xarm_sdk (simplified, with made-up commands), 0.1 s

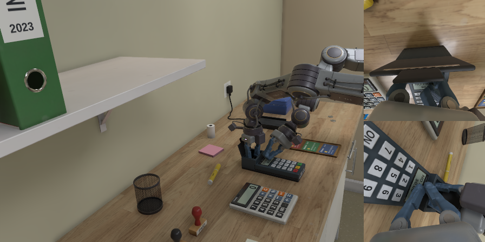R 433 148 53, 45 62 -64, 38 52 77, 0. L 487 151 44, 0 0 -100, -36 -93 0, 26. Base. Camera 103 1130 603, 54 -76 -36, -83 -55 -8
right.set_servo_cartesian([433.0, 147.7, 53.0, 130.0, -0.2, 143.5])
right.set_gripper_position(0)
left.set_servo_cartesian([487.0, 151.2, 44.2, 180.0, 0.2, -21.2])
left.set_gripper_position(307)
base.move(0.0, 0.0, 0.0)

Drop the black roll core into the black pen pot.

right.set_servo_cartesian([433.8, 148.3, 45.0, 130.0, -0.2, 143.5])
right.set_gripper_position(10)
left.set_servo_cartesian([486.3, 150.5, 37.1, 180.0, 0.2, -24.7])
